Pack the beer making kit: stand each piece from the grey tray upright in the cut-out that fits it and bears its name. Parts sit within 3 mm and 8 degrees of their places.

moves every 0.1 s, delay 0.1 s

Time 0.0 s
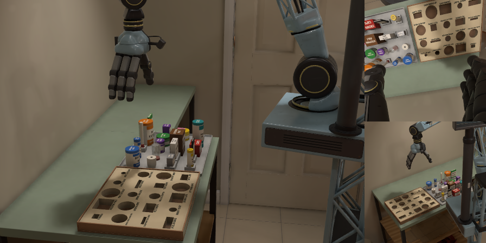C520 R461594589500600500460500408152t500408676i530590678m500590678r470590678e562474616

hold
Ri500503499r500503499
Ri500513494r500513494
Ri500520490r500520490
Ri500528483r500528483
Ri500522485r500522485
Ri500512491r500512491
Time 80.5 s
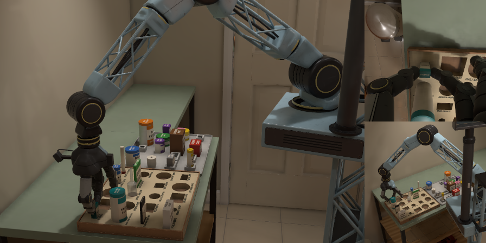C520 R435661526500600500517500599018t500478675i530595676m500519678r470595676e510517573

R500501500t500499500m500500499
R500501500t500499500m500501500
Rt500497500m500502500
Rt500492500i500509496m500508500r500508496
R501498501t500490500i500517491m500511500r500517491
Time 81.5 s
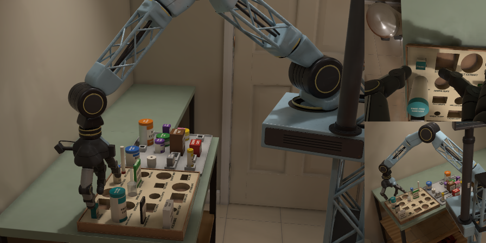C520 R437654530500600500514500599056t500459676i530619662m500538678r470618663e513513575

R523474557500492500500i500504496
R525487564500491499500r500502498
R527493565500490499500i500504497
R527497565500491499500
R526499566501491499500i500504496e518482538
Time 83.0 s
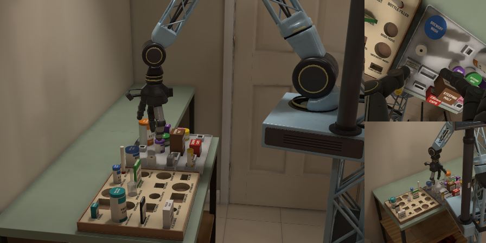C520 R475644624500600499467500594059t500458676i530625657m500540678r470624657e545484628

R527500566501491500500
R527501566501491499500e521499532
R527502565501491499500
R526505565500491500500
R525511563500491500500
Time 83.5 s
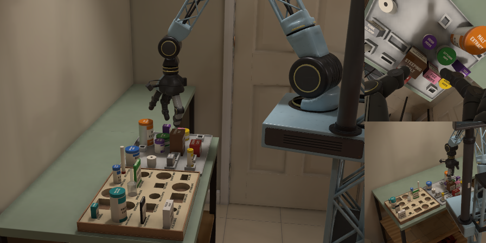C520 R488645657500600500452500588059t500458676i530625657m500540678r470624657e556483644

R524518558500492500500
R519526546501493500500
R513530532501495500500
R507526516
R502518506
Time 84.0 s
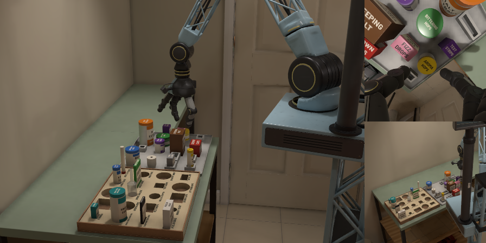C520 R498656680500600499442500581059t500458676i530625657m500540678r470624657e558488660

R501509501
hold
R500500500
hold
hold
R500508500e496505506
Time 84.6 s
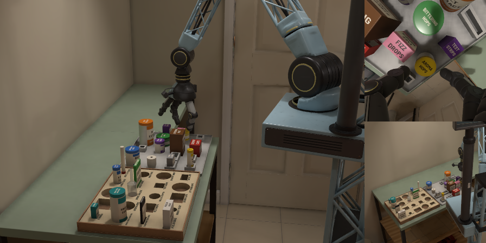C520 R498659681500600500442500582059t500458676i530625657m500540678r470624657e555491662

R500516500
R499520500
R499515500500499500500
R500508499
R500503500
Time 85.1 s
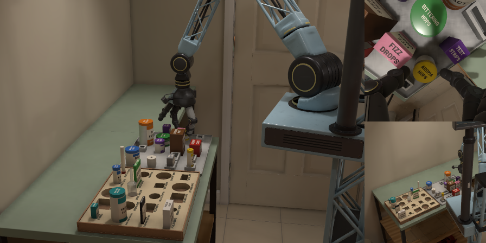C520 R498666681500600500442500581059t500458676i530625657m500540678r470624657e551495666

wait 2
Rt500501500m500498500
Rt500505500m500495500
Rt500508500m500492500
Rm500499500
Rt500503499i500498501m500495499r500499501
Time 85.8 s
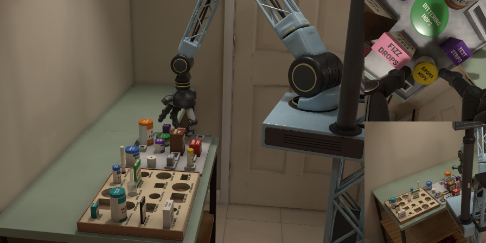C520 R498666681500600500441500581052t500461676i530625657m500536678r470624657e551495666

Rt500505499i500493506m500490498r500494505
R500498500t500508498i500493506m500485497r500493506
R500491500i500492506m500488497r500492506
R500480499t500509498i500492506m500488497r500492506
R500462498i500492506r500492506
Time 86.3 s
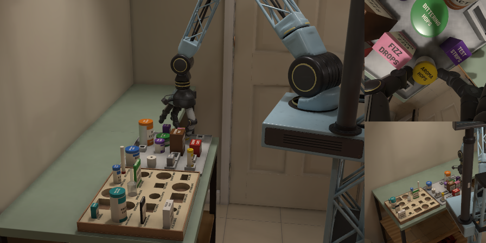C520 R498665681500600500441500581045t500464675i530617663m500532678r470618662e552495665

R499448495t500509498i500492505r500492505
R495442484i500492505r500492505
R491446469i500492505r500492505
R486457454i500492505r500492505e516479465
R483469444i500492504r500492505e508485468
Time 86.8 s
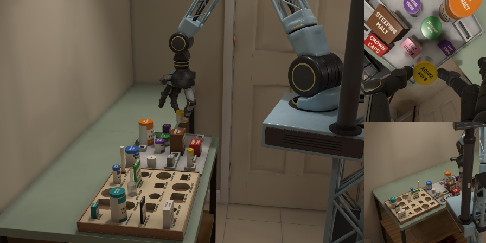C520 R496642675499600500441499581045t500464675i530605671m500532678r470606670e565482653

R481482438r500493504e498491472
R480489436e492495474
R480494435i500496501r500498501e488497477
R481497435e486499479
R481498435e484501480
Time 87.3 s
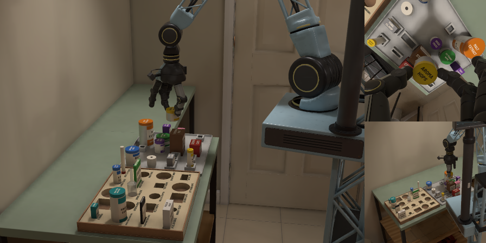C520 R487632645500600501442499581045t500464675i530596675m500532678r470597676e564477638

R480498435e483503480
R480498435e482504480
R481498435e481505480
R481498435e480506480
R480498436e479507480
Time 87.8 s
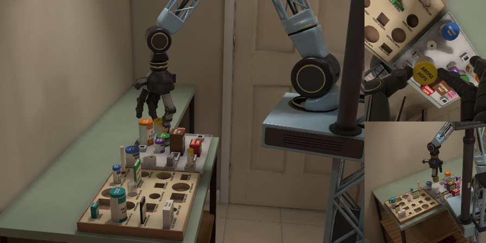C520 R477631612500600501442500581045t500464675i530594676m500532678r470597676e555478627

R481498435499501500500e478508479
R480498435e477509478
R480498435e477511477
R481499436e476512476
R481501436e475514474
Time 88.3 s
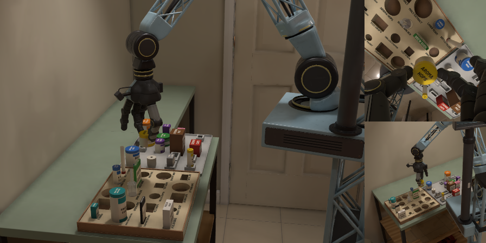C520 R468630580500600500442500582045t500464675i530594676m500532678r470597676e544482616

R481505436e473517472
R481515438e469522471
R483525443e466526470
R486538455e465529472
R490548468500500501500e466531476
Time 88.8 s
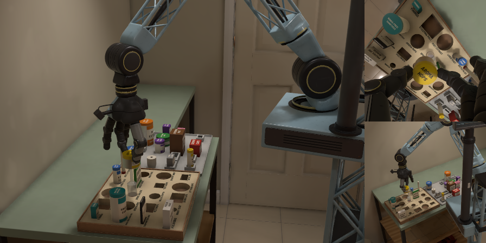C520 R458635549501600500442500582045t500464675i530594676m500532678r470597676e529492602

R495550483
R498543494
R500530501
R501518502
R500508501
